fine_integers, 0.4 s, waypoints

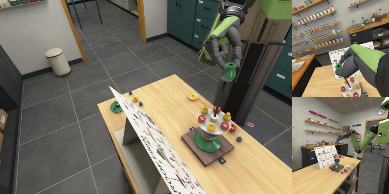R 548 -213 1153, 66 40 -64, 51 -86 -2, 9, tips 15 29 124, 16 61 125, 6 45 62, -10 43 55. Camera 975 -286 1403, -68 -28 -67, -31 95 -8
54753,-21285,115313,-25527,-6899,-11967,919,1523,2894,12420,1553,6149,12543,648,4476,6226,-1012,4309,5535

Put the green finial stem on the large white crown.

54774,-21352,114055,-25519,-6794,-11969,0,1635,4619,11924,1832,4458,11941,645,4478,6218,-1010,4312,5527
